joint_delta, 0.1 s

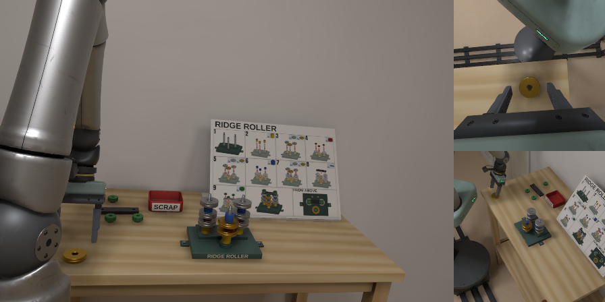R joints -19 17 24 135 -11 48 5, 259 179 892, -21 -22 -95, -72 69 0, 68. Torso joints 493. Base. Camera -213 -494 1319, 81 53 -25, 57 -81 12

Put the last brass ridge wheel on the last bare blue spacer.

R498512497500493489505500 B500500500
